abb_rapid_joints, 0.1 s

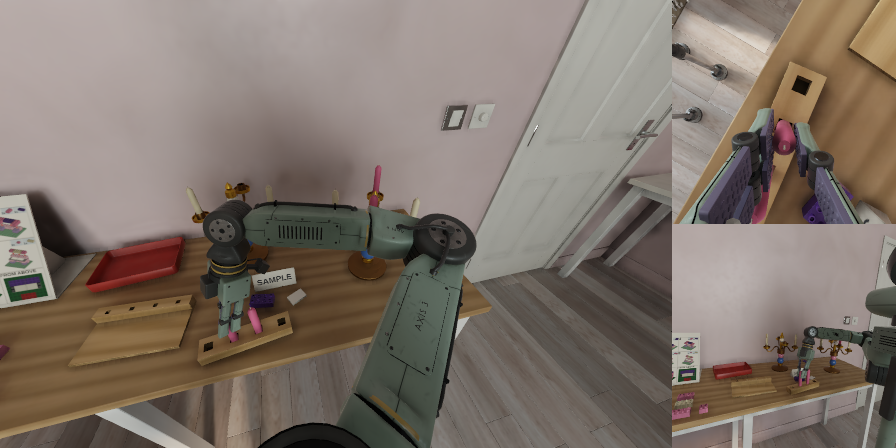R joints 50 99 -79 125 116 -80 -45, 557 157 94, -16 26 -95, 85 52 0, 17. Torso joints 577. Base. Camera 241 -19 562, 78 -18 -59, -22 -98 0
MoveAbsJ [50.0,99.2,-79.5,125.4,116.4,-80.4,-45.5], vmax, fine, tool0;
g_MoveTo 17.0;
Set_torso [577.4];
Set_base [0.0,0.0,0.0];

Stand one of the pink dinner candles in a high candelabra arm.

MoveAbsJ [49.9,99.8,-77.7,124.8,117.8,-81.6,-45.3], vmax, fine, tool0;
g_MoveTo 12.4;
Set_base [0.1,-0.2,0.0];
